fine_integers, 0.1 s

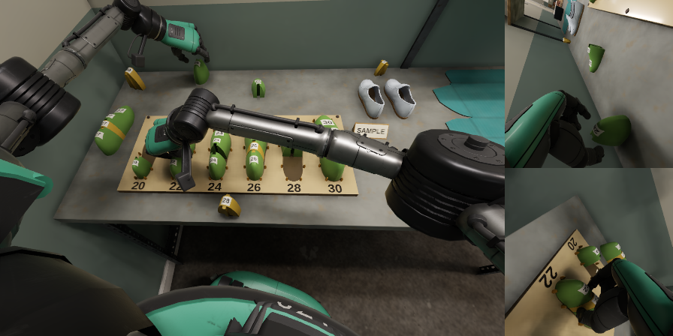R 348 320 30, 32 11 -94, -30 96 1, 16, tips 15 25 124, 15 68 126, 7 45 63, -11 43 56, -22 42 51. L 675 432 59, 49 15 -86, -30 96 0, 32, tips 15 -15 124, 15 -79 126, 6 -44 74, -10 -40 66, -21 -39 60. Base. Head 20 51. Camera 124 26 466, 48 22 -85, 34 -94 -4
34816,31964,2983,-4173,27717,835,1649,1498,2472,12429,1516,6763,12588,658,4478,6300,-1052,4290,5608,-2203,4171,5060,67483,43203,5856,-3895,25754,1092,3157,1492,-1465,12423,1509,-7865,12560,583,-4380,7398,-1008,-4016,6619,-2143,-3903,5984,0,0,0,3514,8928

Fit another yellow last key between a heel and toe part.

34837,31976,3741,-4174,27730,806,1818,1498,2272,12429,1516,6863,12588,657,4485,6298,-1073,4316,5603,-2139,4087,5116,67507,43219,3606,-3888,25744,1090,2202,1492,-2365,12423,1509,-6965,12560,580,-4385,7414,-1011,-4005,6583,-2118,-3905,5997,1,3,1,3506,8905
